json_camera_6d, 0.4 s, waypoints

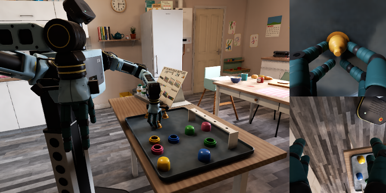R -155 84 436, 5 96 29, -16 -28 95, 112, tips 19 -66 131, 19 66 131, -19 66 131, -19 -66 131. L 63 166 1055, 6 95 29, -43 29 -85, 28, tips 18 22 131, 19 -22 131, -19 -12 128, -19 12 128. Base. Camera 492, -5 -96 -29
{"right": {"position": [-0.155, 0.084, 0.436], "rotation": [-0.986, 0.094, -0.137, -0.158, -0.278, 0.947], "gripper": 0.112, "thumb": [0.019, -0.066, 0.131], "index": [0.019, 0.066, 0.131], "middle": [-0.019, 0.066, 0.131], "ring": [-0.019, -0.066, 0.131]}, "left": {"position": [0.063, 0.166, 1.055], "rotation": [0.900, 0.079, -0.429, -0.433, 0.289, -0.854], "gripper": 0.028, "thumb": [0.018, 0.022, 0.131], "index": [0.019, -0.022, 0.131], "middle": [-0.019, -0.012, 0.128], "ring": [-0.019, 0.012, 0.128]}, "base": [0.000, 0.000, 0.000]}

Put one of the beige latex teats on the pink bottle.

{"right": {"position": [-0.156, 0.084, 0.436], "rotation": [-0.986, 0.095, -0.137, -0.158, -0.277, 0.948], "gripper": 0.112, "thumb": [0.019, -0.066, 0.131], "index": [0.019, 0.066, 0.131], "middle": [-0.019, 0.066, 0.131], "ring": [-0.019, -0.066, 0.131]}, "left": {"position": [0.062, 0.143, 1.053], "rotation": [0.904, 0.078, -0.421, -0.425, 0.290, -0.858], "gripper": 0.013, "thumb": [0.018, 0.014, 0.129], "index": [0.019, -0.011, 0.127], "middle": [-0.019, -0.011, 0.128], "ring": [-0.019, 0.011, 0.128]}, "base": [0.000, 0.000, 0.000]}
